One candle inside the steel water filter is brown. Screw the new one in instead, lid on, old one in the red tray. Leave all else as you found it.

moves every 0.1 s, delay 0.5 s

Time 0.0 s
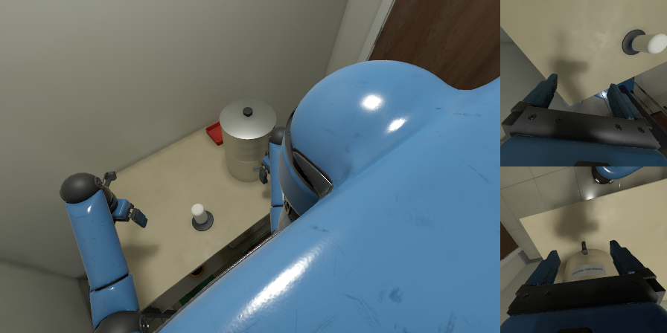C556 R525698370498600503419500442094e528657289 L408676311499600503600501496094e440643240 E450556

hold
L498491506504500502500
L495478515511500505500
L493467523514501506500
L492460527513501506500
L491459527512500506500
L492464524510500505500
L495476517507501503500
L498489507
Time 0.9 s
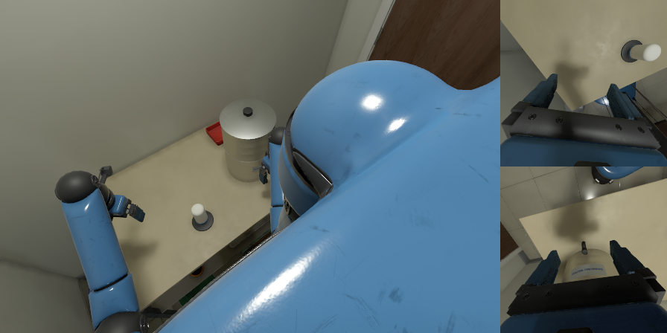C556 R525699370498600503419500442094e528657290 L406667317493598516600507496094e440643241 E450556

hold
hold
hold
hold
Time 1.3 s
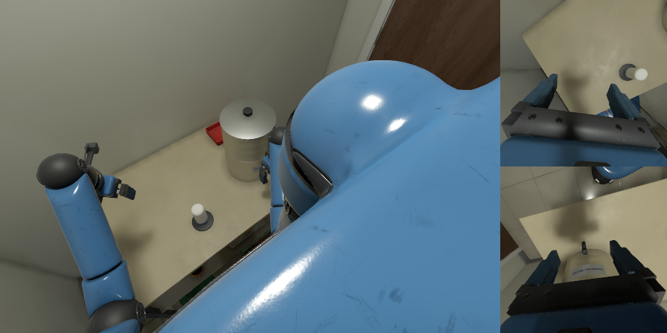C556 R525699369498600503419500442094e528657289 L402652327487594531599515496094e438639247 E450556

R500499500 L500499500
R500494500e500494500 L500494500e501495500
R500485500e500486500 L500486500e501486499
R500478500e500480500 L500479500e500480500
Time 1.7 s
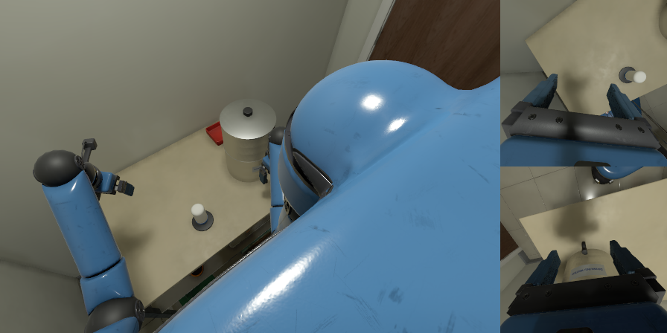C556 R525699370498600503419500442094e528657290 L402652327486594531599515496094e438639247 E450556

R500476499e500479500 L500475499e500479501
R500476499e500480500 L500476499e500479501
R500480500e500480500 L500480500e501480500
R500488500e500482499 L500487500e502484497
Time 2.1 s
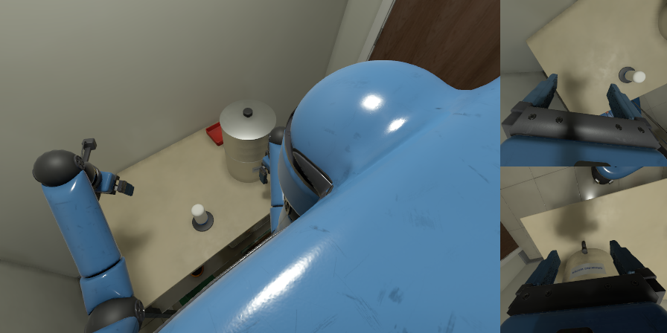C556 R525698369498600503419500442094e528657289 L402651327486594531599515496094e438639247 E450556

hold
L500500500
R500499500
hold
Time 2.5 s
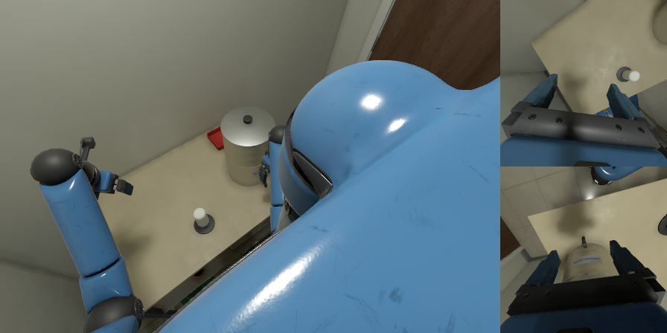C556 R525697370498600503419500442094e528657290 L402650327486594531599515496094e438638247 E450556

hold
B500499499
B500494497
R501500500 B499487492
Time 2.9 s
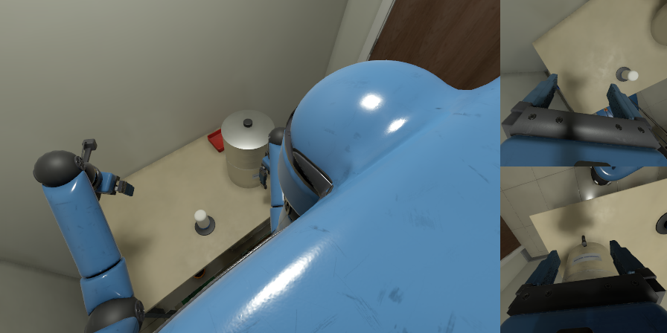C556 R525699369498600503419500442094e528657289 L402652327486594531599515496094e438639247 E450556

B499480487
B498473483
B498466479
B497461476
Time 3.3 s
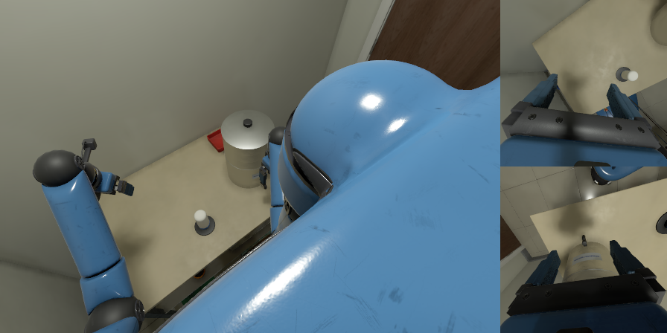C556 R526698370498600503419501442094e529657290 L402652327487594531599515496094e438639248 E450556

B497457473
B496453471
B496450469
B496449468
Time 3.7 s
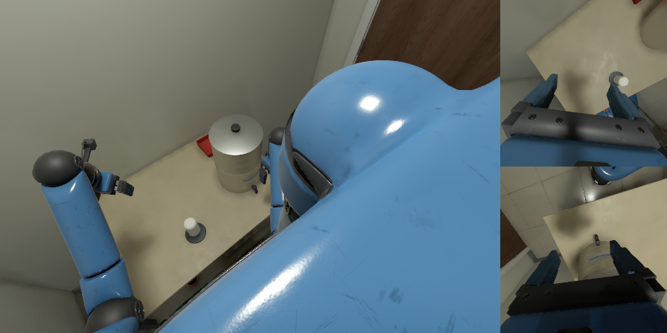C556 R526698370498600503419501442094e529657290 L402652327487594531599515496094e438639247 E450556

B496449467
B496450468
B497452470
B497455472
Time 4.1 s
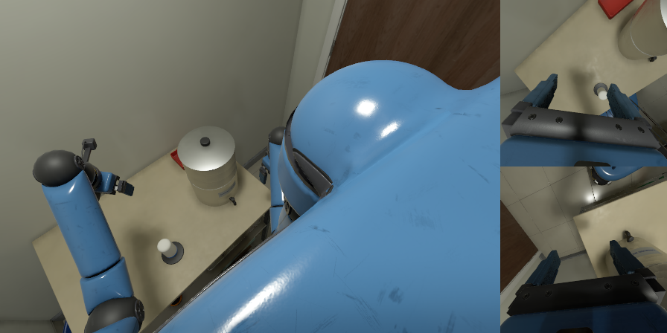C556 R526698370498600503419501442094e528657290 L402652327487594531599515496094e438639247 E450556

B497459474
B497464477
B498469480
B499476484
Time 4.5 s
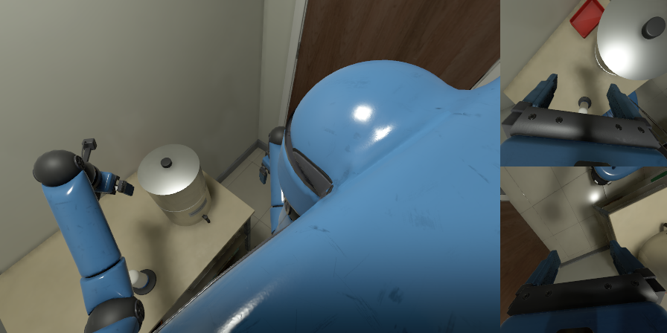C556 R525699369498600503419500442094e527657289 L402652327486594531599515496094e437639246 E450556

B499483489
B499490494
hold
hold
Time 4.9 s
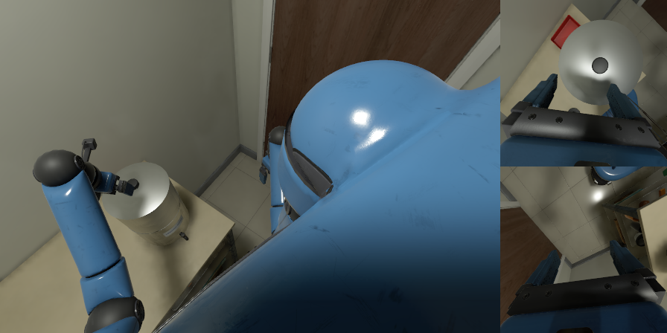C556 R525699369498600503419500442094e527657289 L402652327486594531599516496094e437639246 E450556

hold
hold
hold
hold
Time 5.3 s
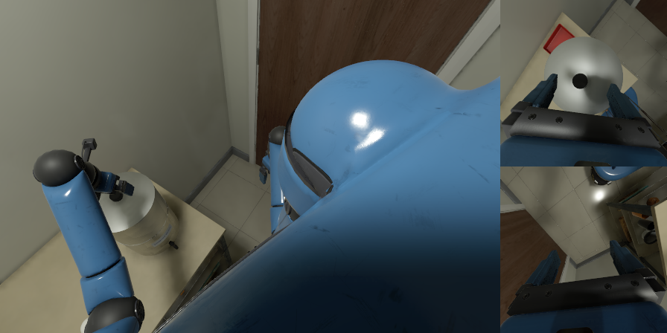C556 R525699369498600503419500442094e527657289 L402652327486594531599516496094e437639246 E450556

E505502
E523507
E544514
E554517
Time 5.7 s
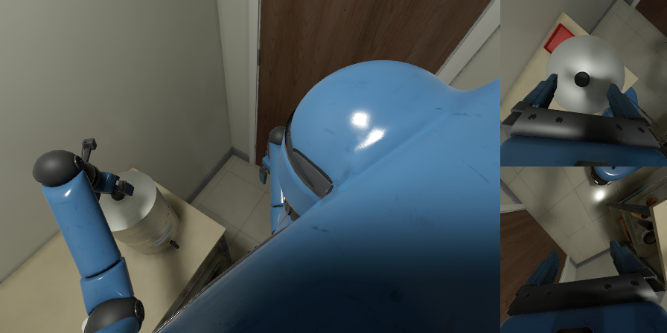C556 R526698370498600503419501442094e528657290 L402652327487594531599515496094e438639247 E450556

E542513
hold
hold
hold
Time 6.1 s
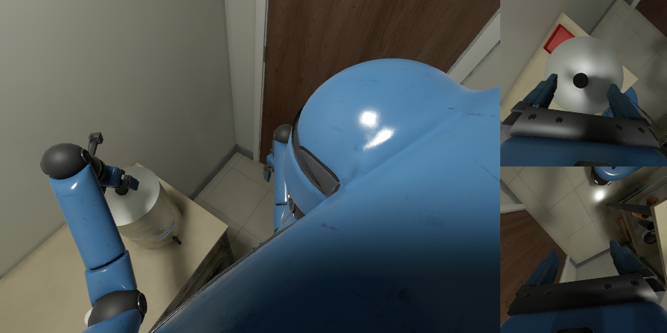C557 R537698368498600503414500448094e533656288 L410651335489594532598515488094e439638252 E454558

hold
hold
hold
L500500500499517506500
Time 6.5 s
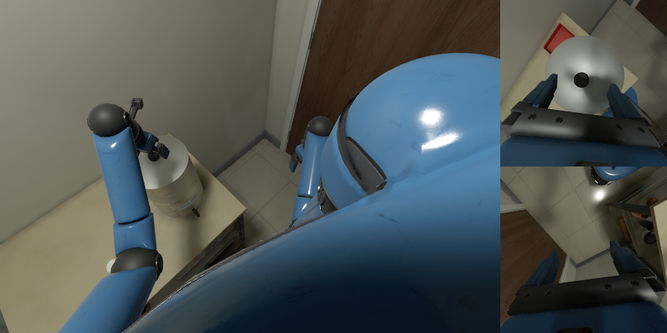C560 R556697362499600504408500461094e540655283 L426650348494594533595515474094e443637262 E463560

L500500500497533513500
L500500499497538515500
L501499499497539514496
L500499499497539515500
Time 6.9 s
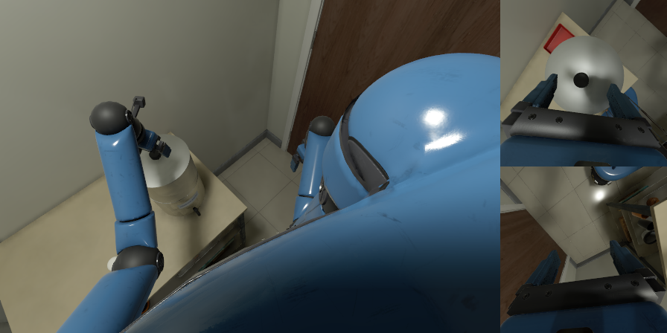C560 R556697362499600504408500461094e541655283 L427650348494594533595515474094e443637262 E463560

L500500499496539515493
L500500499496539514500
L500499500496539514497
L500500500496538515500
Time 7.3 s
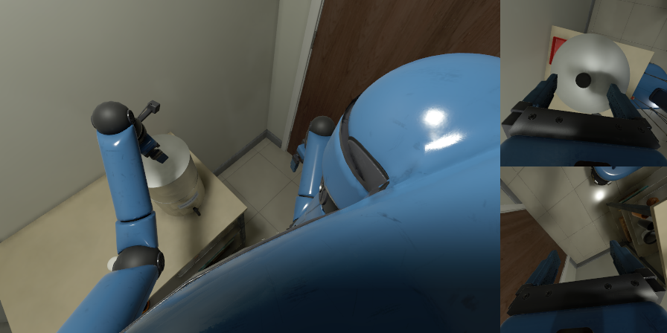C560 R556697362499600504408500461094e540655283 L427650348493594533563530428094e443637262 E463560

L500500500496538514496
L500500499496539514500
L500499499496539514496
L500499500496539514500
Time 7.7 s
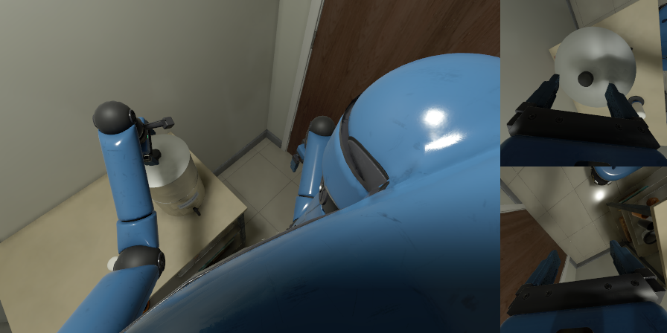C560 R556697362499600504408500461094e541655283 L427650348491594532503532405084e444637263 E463560

L500500500495539514497
L501500499495539515500
L501500499495539514496
L500500500495539514500
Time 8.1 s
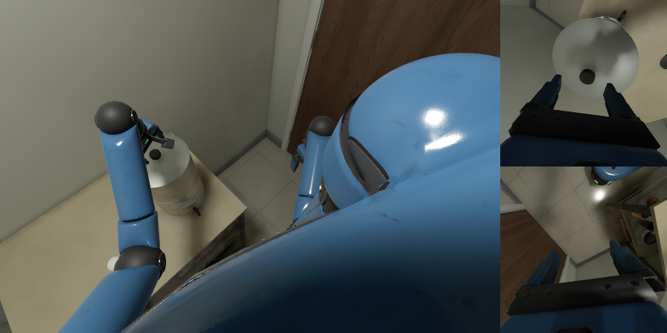C560 R556697362499600504408500461094e541655283 L427650348489594532443521420076e444638262 E463560

L500499500495539514500
L500499499495538514500
L500500499495538514495
L500500499494539514500
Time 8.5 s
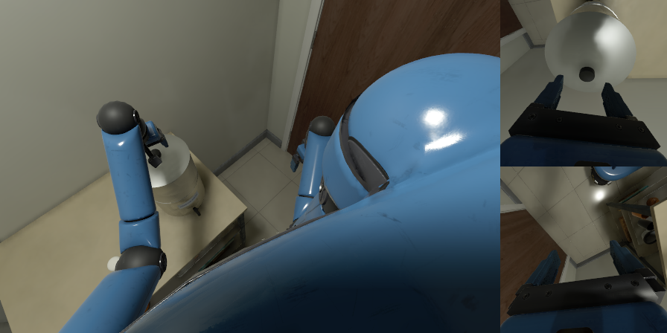C560 R556697362499600504408500461094e541655283 L427650348488594532406499467069e445638262 E463560

L500500500494539514500
L501500500494539514500
L501500499494539513500
L500499499494539513500
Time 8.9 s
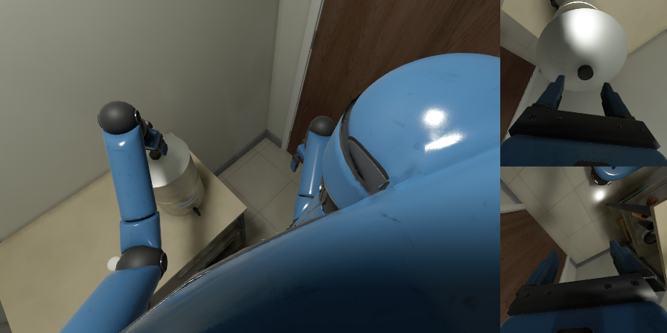C560 R556697362499600504408500461094e541655283 L427650348487594532406478526064e445638262 E463560

L499499500494539514497
L500500500494539514500
L501500499494539513500
L500500499494538513500
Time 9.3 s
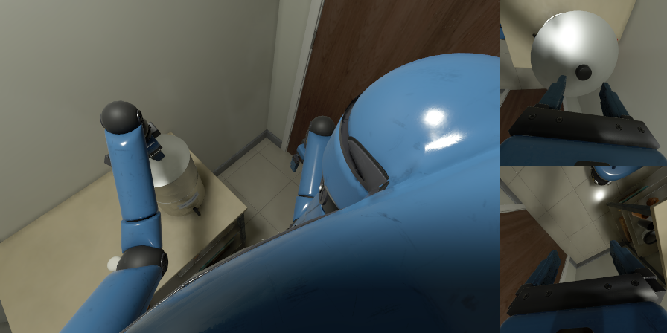C560 R556697362499600504408500461094e541655283 L427650347486594531445467576064e445638262 E463560

L500500499494538514500
L500500500493539514500
L501499500493539513500
L501499499493539513500
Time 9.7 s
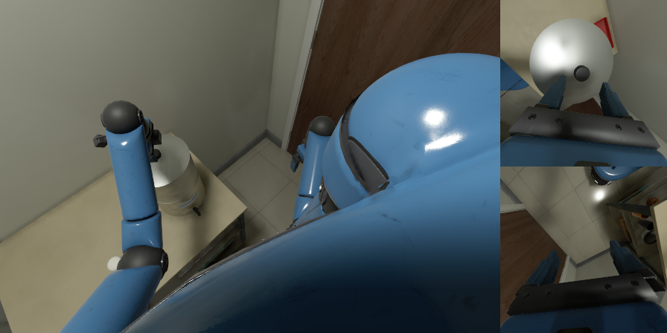C560 R556697362499600504408500461094e541655283 L427650347485594531505470595061e446638262 E463560

L500500499493536512500
L500500500496522508500
hold
L500499500500501500500
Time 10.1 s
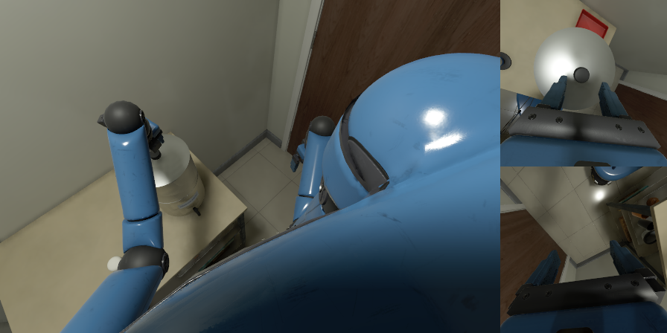C560 R556697362499600504408500461094e541655283 L427650347484594530563486576061e446638263 E463560

hold
L499502500
L497511501
L494520503
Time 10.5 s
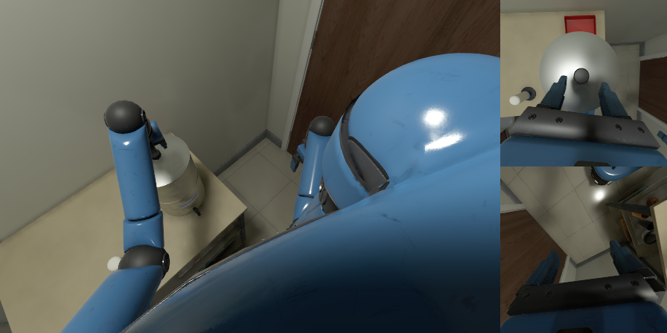C560 R556697362499600504408500461094e541655283 L427650347483594530586500551061e446638263 E463560

L494521504
L495518504
L497516504
L498514504
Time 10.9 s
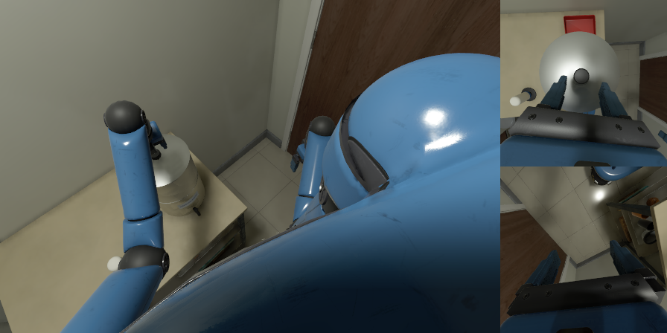C560 R556697362499600504408500461094e541655283 L426652348483594530586500550061e446638262 E463560

L499508502
hold
L500499500
L500499500500499500461
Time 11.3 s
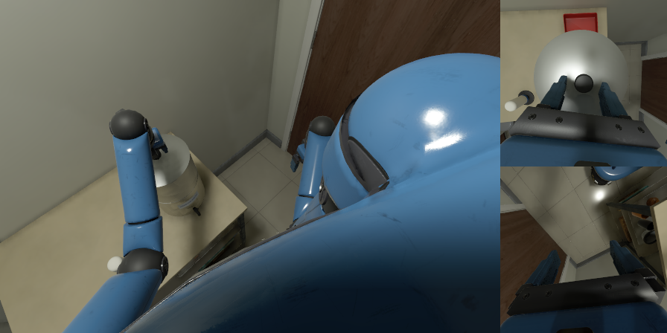C560 R556697362499600504408500461094e541655283 L424661349483594529586500550061e446639260 E463560

hold
L500500500500500500500
hold
hold
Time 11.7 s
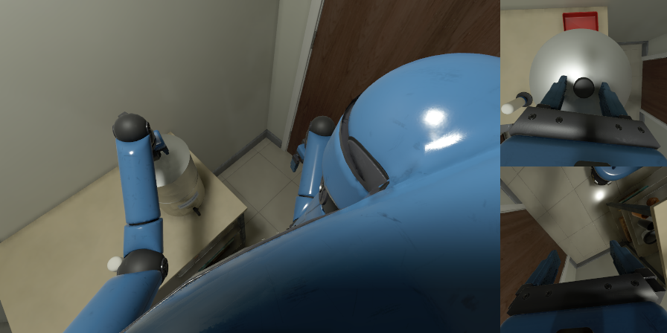C560 R556697362499600504408500461094e541655283 L424663350483594530586500550061e445639260 E463560

hold
hold
hold
L500491500
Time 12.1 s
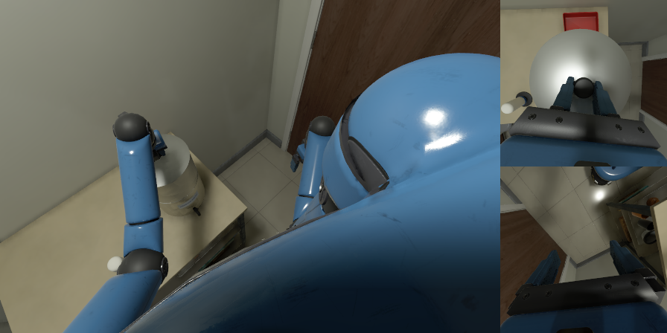C560 R556697362499600504408500461094e541655283 L424663350483594529586500551035e445639260 E463560

L500482500
L500473500
L500468500
L500465500
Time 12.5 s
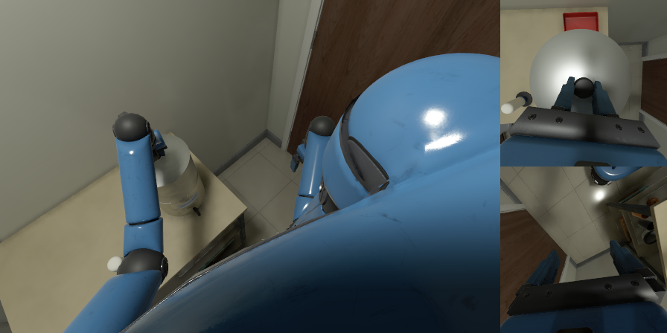C560 R556697362499600504408500461094e541655283 L424663350483594529586500551035e445639260 E463560

L500465499
L500478499500499500500
L500493500
hold
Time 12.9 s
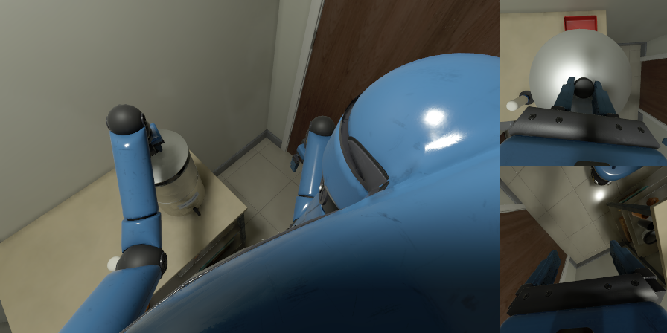C560 R556697362499600504408500461094e541655283 L424653350483594529586499551035e445636264 E463560

hold
hold
R500504500e500505500 L500503499e500505500
R500511500e500511500 L500510499e500511500
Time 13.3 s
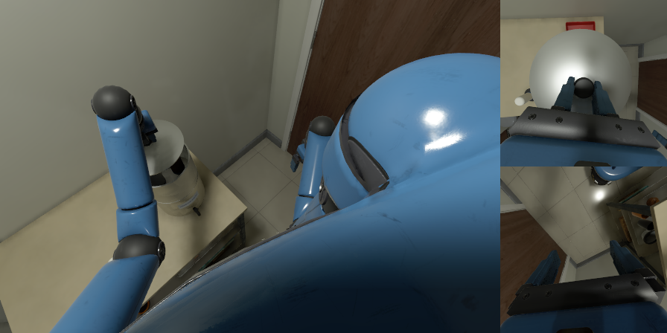C560 R556697362499600504408500461094e541655283 L424643350483594529586500552035e444633268 E463560

R500513499e500514500 L500513499e500514500
R500509500e500511500 L500509500e500510500
hold
hold
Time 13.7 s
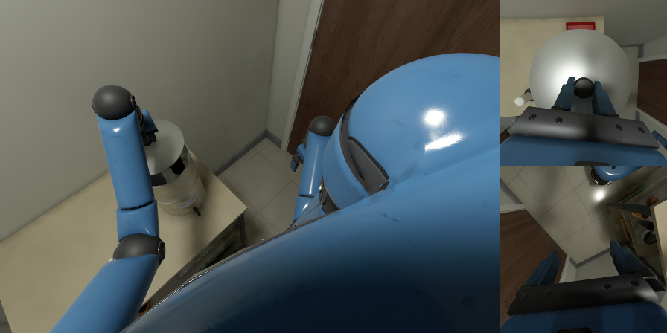C560 R556697362499600504408500461094e541655283 L424643350483594529586499552035e444633268 E463560

hold
hold
L483502492501496500500
L465505484501492500500
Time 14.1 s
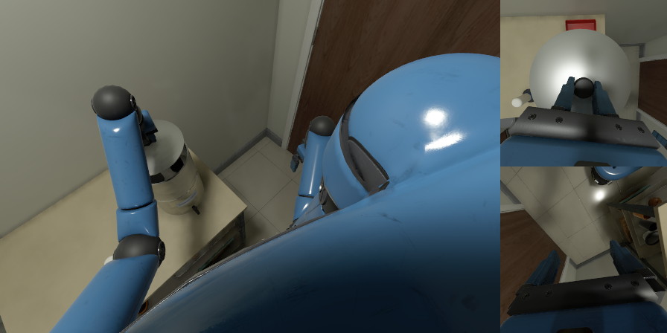C560 R556697362499600504408500461094e541655283 L424643350483594529586500552035e444633267 E463560

L455506478501489500500
L452505475501488500500
R500500499 L452503474501488500500
L453503474501487500500
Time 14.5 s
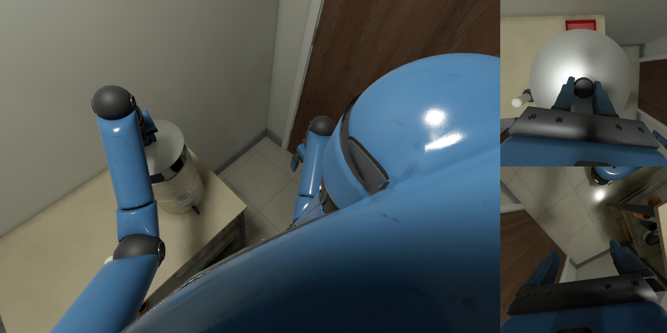C560 R556697362499600504408500461094e540655283 L421644349482594529584499554035e443634267 E463560

L454504473500487500500
L455507472500488500500
L457513474500489500500
L461521476500490500500
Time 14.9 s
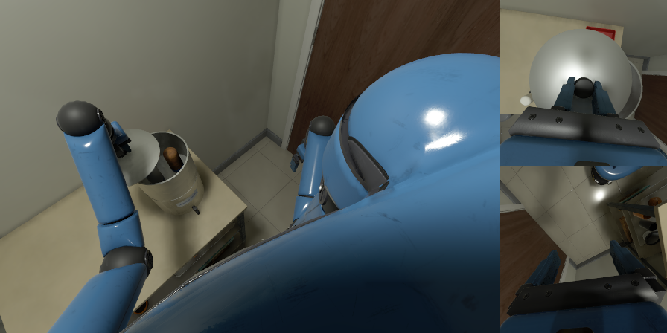C560 R556697362499600504408500461094e541655283 L401646338478594527574498568035e436637260 E463560

L468532479500492500500
L476541484500494500500
L485546490499496501500
L491550495
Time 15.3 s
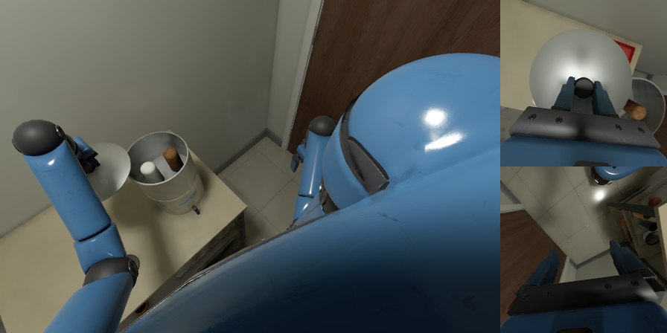C560 R556697362499600504408500461094e541655283 L380650326473594523560497580035e428639254 E463560

L495552498500500500500
L497552500
L499552501500500500500
L500553501499500500500
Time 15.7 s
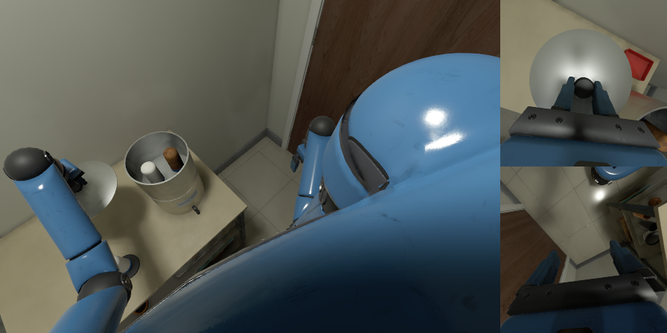C560 R556697362499600504408500461094e541655283 L369668319471594520551498586035e428643247 E463560

L500553501499501500500
L500552501500502500500
L501551501500502500500
L501548502500502501500
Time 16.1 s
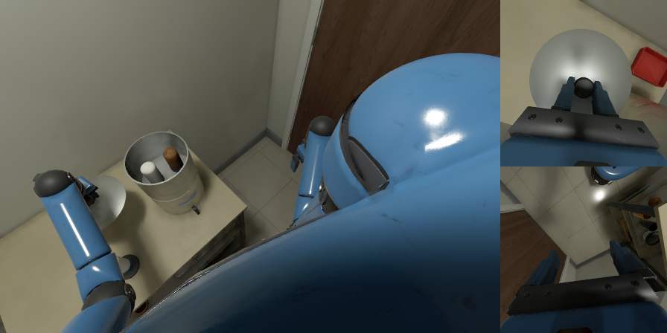C560 R556697362499600504408500461094e541655283 L366691318471594519551498586035e429646243 E463560

L501540502500502501500
L501531501
L501522501500501500500
L501515500
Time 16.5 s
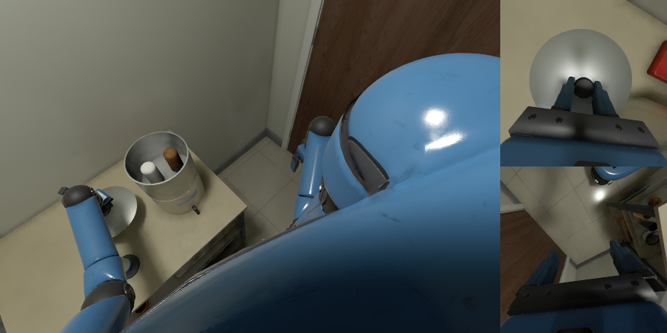C560 R556697362499600504408500461094e541655283 L366716319472594518552499585035e428645244 E463560

L501507500
hold
hold
hold
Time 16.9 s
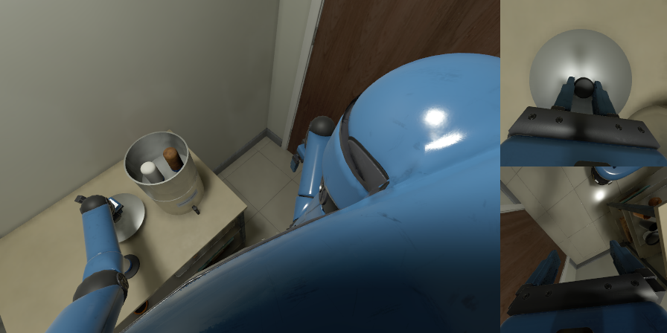C560 R556697362499600504408500461094e541655283 L366731319472594519554500584035e424641249 E463560

L501501500500500500527
hold
hold
hold
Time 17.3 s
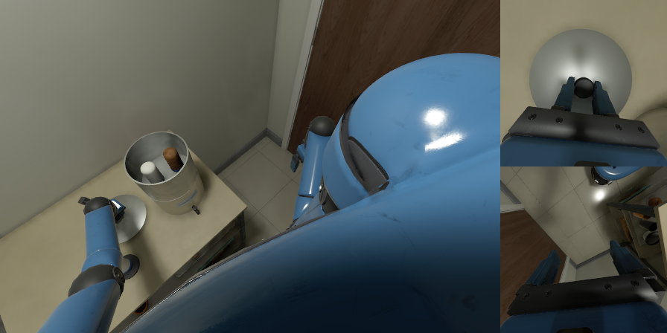C560 R556697362499600504408500461094e541655283 L366732319472594519554500584035e423639251 E463560

hold
hold
hold
hold
